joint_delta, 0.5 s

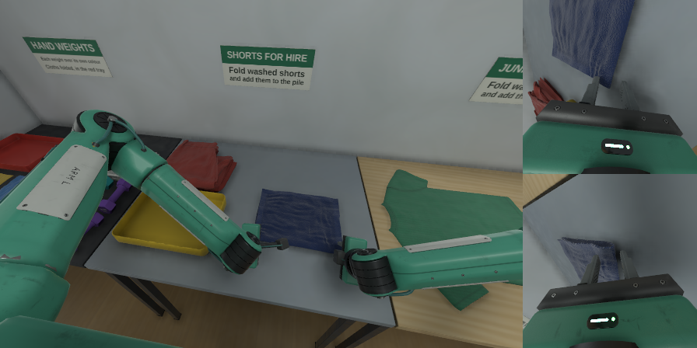R joints 83 45 -125 131 -162 72 22, 476 -181 837, 60 4 -80, -80 4 -60, 39. L joints 90 22 -130 126 -153 74 38, 480 81 834, 60 -4 -80, -80 -4 -60, 39. Torso joints 656. Base. Head 9 43. Camera 137 11 1452, 72 11 -69, 15 -99 0

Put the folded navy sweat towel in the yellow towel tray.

R504503494527507515507500 L499498505524514519504500 T501 B500500500
